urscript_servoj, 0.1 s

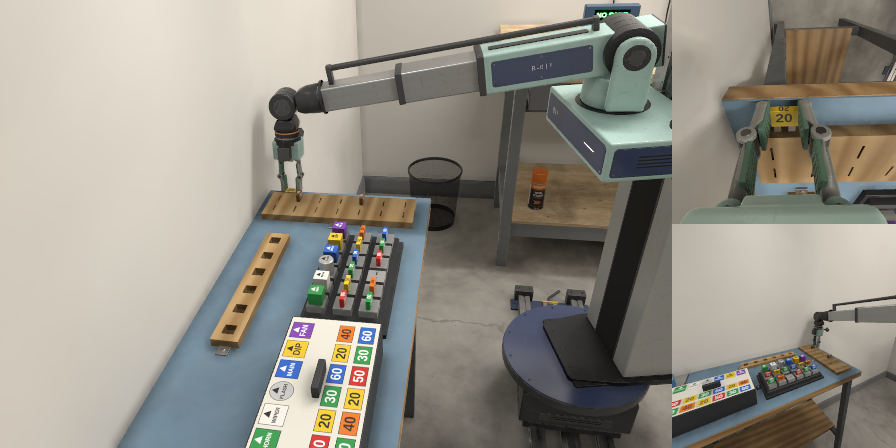R joints 9 81 166 166 5 -81 -86, 828 -101 840, 2 9 -100, -97 23 0, 28. Torso joints 701. Base. Camera 709 1254 1588, 0 -84 -54, -100 3 -6
servoj([0.1543, 1.4142, 0.166, 0.166, 0.0897, -1.4055, -1.5066])
rq_move(181)
set_torso([0.701])
set_base([0.000, 0.000, 0.0000])

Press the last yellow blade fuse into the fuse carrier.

servoj([0.1352, 1.4587, 0.155, 0.155, 0.0782, -1.4060, -1.5296])
rq_move(255)
